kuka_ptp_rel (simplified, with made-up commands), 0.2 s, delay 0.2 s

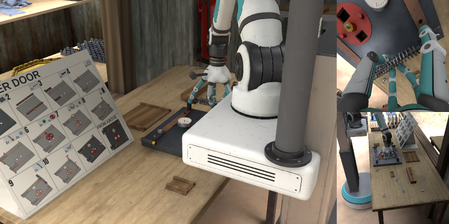R joints 53 36 113 4 35 34, 352 -368 84, 0 7 -100, 0 -100 -7, 23, tips 0 -21 147, 89 -29 145, 11 14 146, -12 15 146, -97 -31 142. Torso joints 788. Base. Camera -206 846 704, 48 -76 -44, -85 -52 -3

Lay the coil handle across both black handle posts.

GRIP(23.9)
SET_thumb({thumb_x 0.0, thumb_y -11.0, thumb_z 5.0})
SET_middle({middle_x 1.0, middle_y 6.1, middle_z 2.1})
SET_ring({ring_x 0.0, ring_y 5.2, ring_z 2.1})
